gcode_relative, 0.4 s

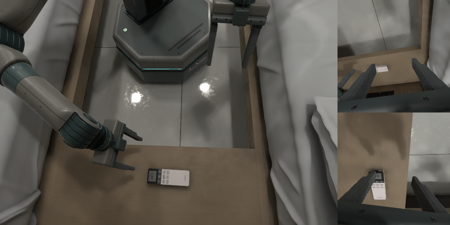R 532 -579 104, 23 20 -95, -58 81 3, 90. L 566 -206 293, 25 -34 -91, 74 67 -5, 90. Camera 751 -549 849, -31 19 -93, 67 74 -7

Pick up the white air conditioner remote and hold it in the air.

T1 G91 G1 X38.2 Y-28.0 Z-14.7 A0.8 B-3.1 C6.1 S90.2
T2 G91 G1 X7.2 Y-26.6 Z13.4 A-1.9 B-4.5 C-8.0 S90.0
